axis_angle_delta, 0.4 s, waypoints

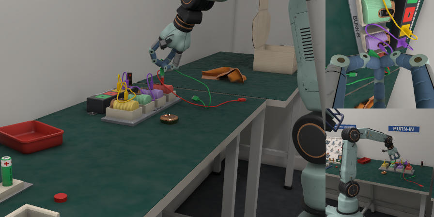R 498 -197 144, 50 -18 -85, 72 -46 52, 0, tips 0 -6 131, 8 3 133, -7 3 133. Base. Camera -85 1070 381, 40 -88 -26, -91 -42 3

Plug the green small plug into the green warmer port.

position: 2.5 2.4 0.0; rotation: -0.07 -0.33 0.94 17.5; gripper: 2.0; thumb: 0.0 1.8 -1.6; index: -2.7 -1.4 -3.0; middle: 2.6 -1.3 -2.9
base: 0.0 0.0 0.0
